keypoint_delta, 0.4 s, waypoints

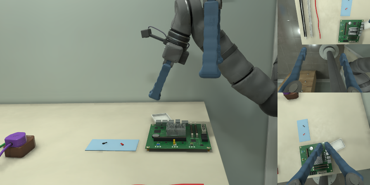R 38 226 812, -39 92 9, 15 -3 99, 9. L 135 95 527, 0 100 0, 30 0 95, 124. Camera 342, -1 26 97, 100 6 0

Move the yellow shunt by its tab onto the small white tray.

R535554371508504485508505494 L500500500
